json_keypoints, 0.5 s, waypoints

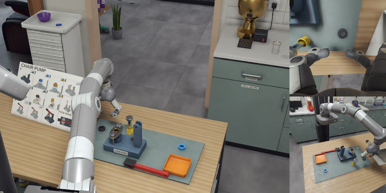R 825 83 98, 1 0 -100, 30 96 0, 42, tips 0 -34 158, 30 122 159, 0 31 160, -30 125 157. Camera -760 -340 1285, 83 11 -55, 13 -99 -1
{"arm": {"points": [824.0, 82.9, 218.4, 815.7, 53.4, 98.3, 834.0, 112.7, 98.5], "thumb": [0.0, -34.2, 158.1], "index": [30.3, 122.3, 159.2], "middle": [0.0, 31.2, 160.4], "ring": [-30.3, 124.6, 156.9]}}

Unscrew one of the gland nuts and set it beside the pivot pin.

{"arm": {"points": [688.8, 29.7, 272.9, 665.7, 8.4, 152.9, 712.3, 50.1, 152.9], "thumb": [0.0, -34.6, 158.2], "index": [30.3, 125.5, 156.0], "middle": [0.0, 31.3, 160.3], "ring": [-30.3, 124.9, 157.4]}}
